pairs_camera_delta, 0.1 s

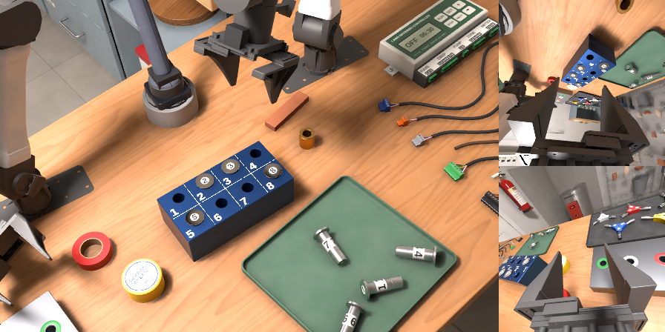R -308 154 897, 82 53 -23, -58 76 -30, 75. L 8 -123 1021, -19 86 47, 82 40 -40, 75. Camera 907, -7 -61 -79

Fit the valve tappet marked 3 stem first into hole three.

R: position x=+0 y=+0 z=+0 | L: position x=+1 y=-2 z=-1 rotation rx=-0.3 ry=-0.2 rz=+0.2
